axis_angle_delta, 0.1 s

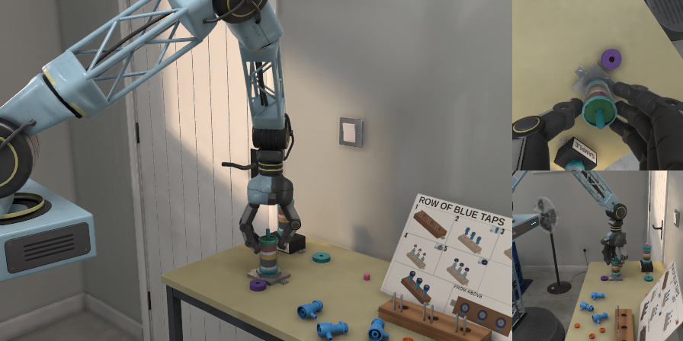R 692 44 828, -3 2 -100, -76 65 4, 44, tips 0 -33 175, 30 30 178, 0 35 178, -30 30 177. Camera -224 -1079 1387, 60 76 -25, 78 -62 -2

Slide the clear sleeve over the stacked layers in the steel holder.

position: 0.0 0.0 0.0; gripper: 4.6; thumb: 0.0 -0.1 0.0; index: 0.0 0.1 0.0; middle: 0.0 0.1 0.0; ring: 0.0 0.0 0.0
